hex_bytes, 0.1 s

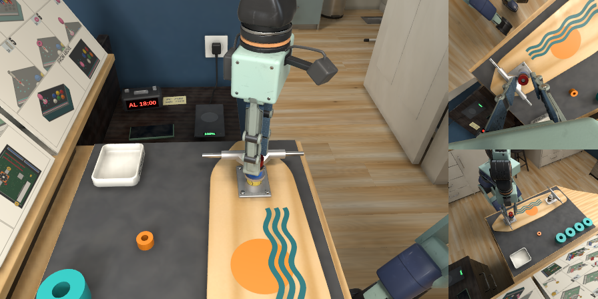R 53 362 428, 0 100 0, -33 0 -94, 40. Base. Camera 466, 0 64 77, 100 0 0

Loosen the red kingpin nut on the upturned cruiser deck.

80C8018038067E5800E33800800800
